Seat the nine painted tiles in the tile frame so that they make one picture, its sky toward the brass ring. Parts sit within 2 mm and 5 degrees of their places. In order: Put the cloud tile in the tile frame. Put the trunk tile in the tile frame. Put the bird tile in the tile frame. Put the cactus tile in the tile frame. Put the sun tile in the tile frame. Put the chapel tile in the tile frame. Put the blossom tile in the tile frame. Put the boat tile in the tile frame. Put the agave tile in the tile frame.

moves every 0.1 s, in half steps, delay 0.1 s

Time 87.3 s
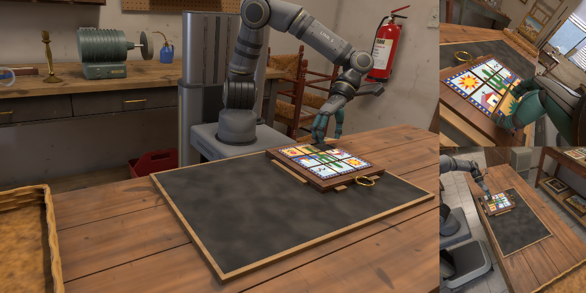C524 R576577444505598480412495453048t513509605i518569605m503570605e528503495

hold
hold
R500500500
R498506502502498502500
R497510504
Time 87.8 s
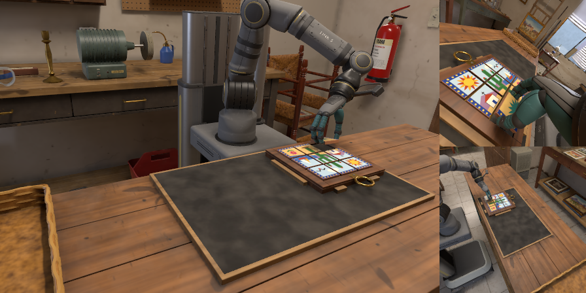C524 R576577444505598480412495453048t513509605i518569605m503570605e528503495

R498514502502498502500
R500514500
R502510500
R504506503
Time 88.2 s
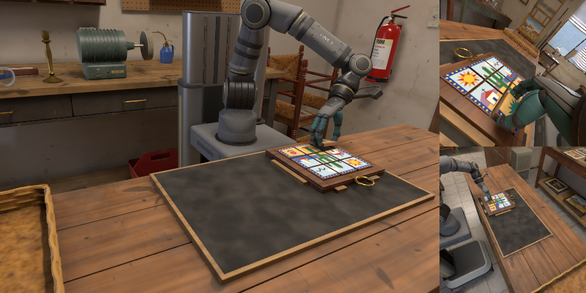C524 R575580444504598481412494452048t513509605i518569605m503570605e529503493

R502502502502500498500
R500500502503500494500
R496500501
R495500503
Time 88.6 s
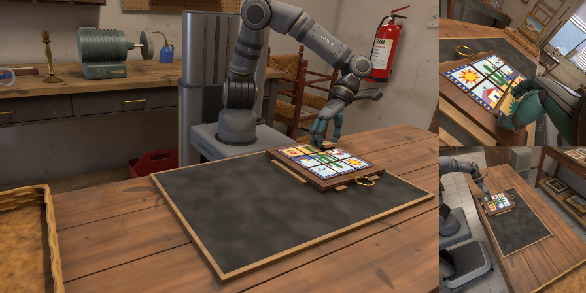C524 R576580445506598482412496452048t513509605i518569605m503570606e528503494

hold
hold
hold
R500500502498500500500t499506500i499496500m500499500
Rt499500500i499500500m500499500
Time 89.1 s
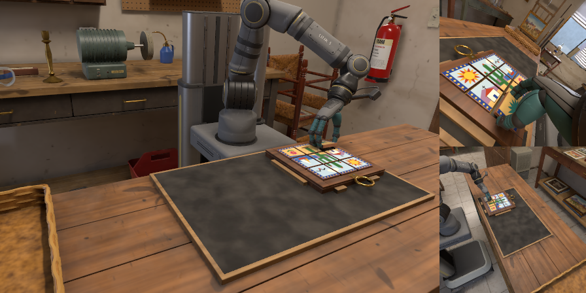C524 R575580445506598482412497452048t514509605i518569605m504570606e528502495

R498498502496500497500t500499500i500501500m500501500
Rt500498500i500501500m500502500
R498496500t500498500i500502500m500503500
R500494498t500497500i500503500m500503500
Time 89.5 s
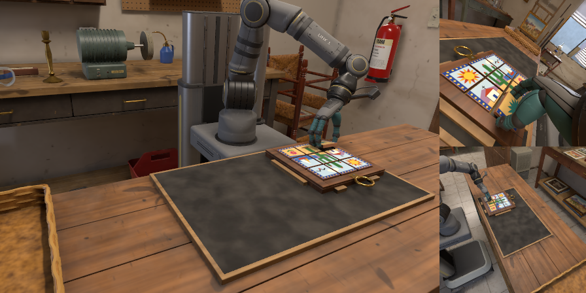C524 R575580445508598480412497452051t514507605i518571605m504572606e528502497

R500486498504500503500t500495500i500505500m500504500
R500476498506498503500t499496500
R506456499507490503500i500502500
R514440501507480503500
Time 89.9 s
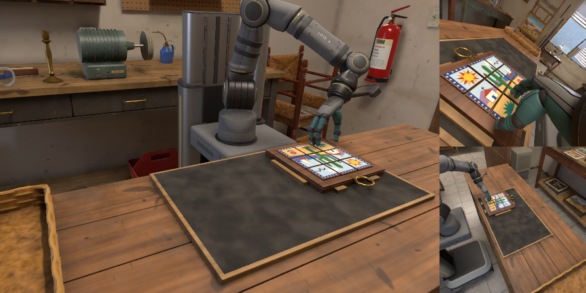C524 R575577445507598482413497451060t513503605i518576605m504576606e528502499

R529428506511462506500
R541424508515446509500
R549424509516436511500
R549430507514436511500
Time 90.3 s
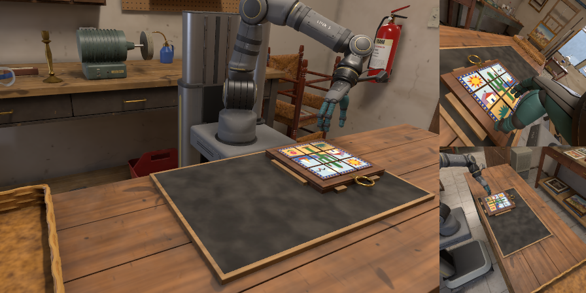C524 R581566447506599491426498433061t513502605i518576605m504576606e528501507

R543452508512444511500
R533476506508456510500
R522492504507470507500
R514498501504482503500
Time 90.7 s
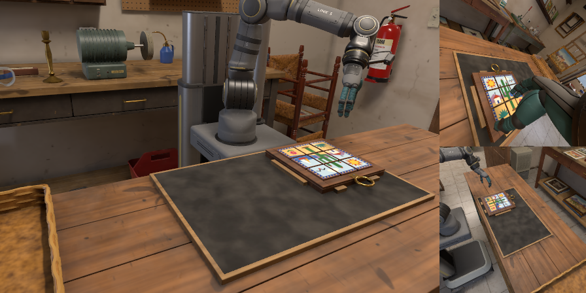C524 R588558449501600499451499413061t513502605i518576605m504576606e528501508

hold
hold
hold
hold
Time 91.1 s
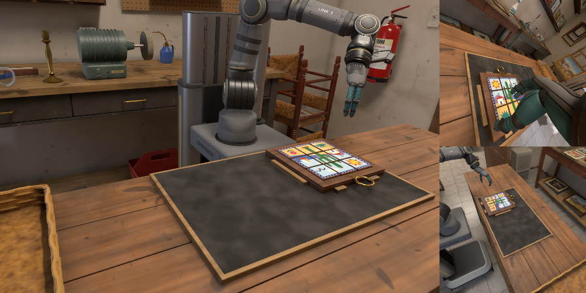C524 R589558449500600500456500410061t513502605i518576605m504576606e528501508

hold
hold
hold
hold
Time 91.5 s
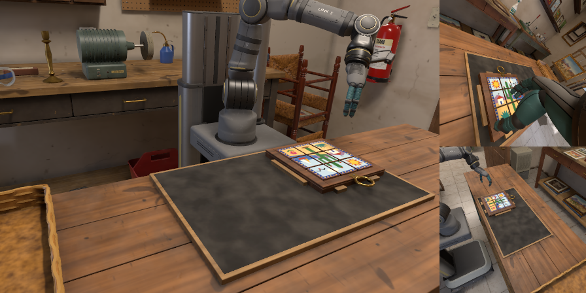C524 R589558449501600500456500410061t513502605i518576605m504576606e528501508

hold
hold
hold
hold
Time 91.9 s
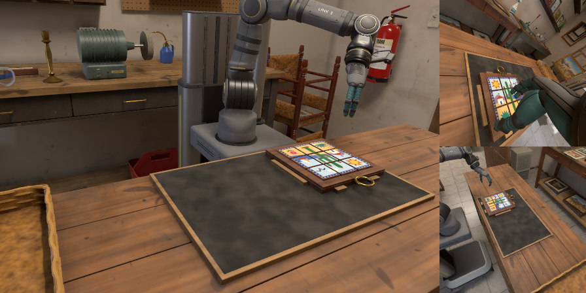C524 R589558449501600500456500410061t513502605i518576605m504576606e528501508

done
